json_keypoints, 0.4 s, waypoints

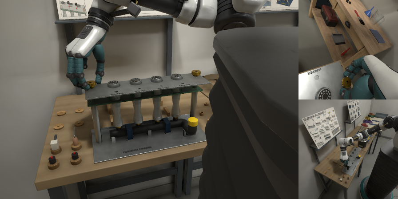R 405 -327 194, -1 -1 -100, 52 85 -2, 27, tips 15 26 124, 24 68 125, 6 68 125, -10 40 65, -22 39 59. Base. Camera 187 170 393, 12 -89 -44, -99 -12 -2
{"arm": {"points": [405.5, -325.1, 313.5, 392.5, -347.1, 193.9, 417.2, -306.6, 193.2], "thumb": [15.4, 25.7, 124.0], "index": [23.5, 68.1, 125.3], "middle": [6.4, 68.2, 124.9], "ring": [-10.0, 39.8, 65.1], "little": [-21.5, 39.0, 59.1]}, "base": [0.0, 0.0, 0.000]}

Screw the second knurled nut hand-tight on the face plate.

{"arm": {"points": [407.4, -325.4, 314.9, 408.6, -344.7, 194.9, 405.6, -306.0, 194.9], "thumb": [15.4, 29.7, 124.0], "index": [23.5, 62.7, 125.3], "middle": [6.3, 64.2, 124.9], "ring": [-10.0, 39.8, 65.8], "little": [-21.3, 39.1, 59.2]}}
